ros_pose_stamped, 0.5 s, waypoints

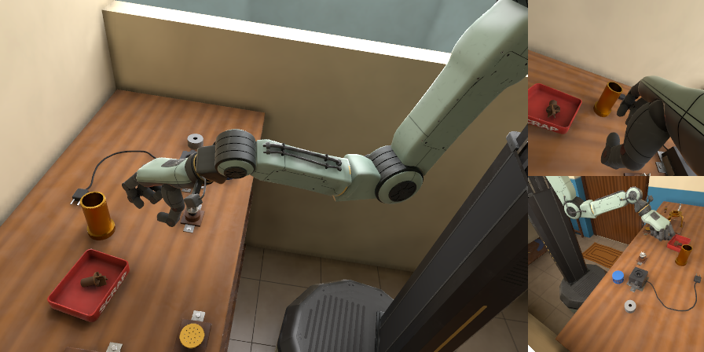R 640 233 107, 20 14 -97, 97 -17 18, 21, tips 22 29 129, 23 84 131, 8 53 90, -13 49 79. Camera 332 671 704, 13 -73 -67, -95 -28 11
pose: {position: {x: 0.6395, y: 0.2328, z: 0.1069}, orientation: {x: 0.755, y: 0.644, z: 0.123, w: 0.011}}
gripper: {position: 0.0207}
thumb: {thumb_x: 0.0221, thumb_y: 0.0288, thumb_z: 0.1288}
index: {index_x: 0.0228, index_y: 0.0844, index_z: 0.1308}
middle: {middle_x: 0.0083, middle_y: 0.0528, middle_z: 0.0895}
ring: {ring_x: -0.0134, ring_y: 0.0485, ring_z: 0.0794}

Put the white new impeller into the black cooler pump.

pose: {position: {x: 0.5959, y: 0.1317, z: 0.0769}, orientation: {x: 0.650, y: 0.760, z: 0.008, w: 0.001}}
gripper: {position: 0.0216}
thumb: {thumb_x: 0.0222, thumb_y: 0.0284, thumb_z: 0.1287}
index: {index_x: 0.0228, index_y: 0.0845, index_z: 0.1308}
middle: {middle_x: 0.0083, middle_y: 0.0529, middle_z: 0.0889}
ring: {ring_x: -0.0133, ring_y: 0.0485, ring_z: 0.0795}
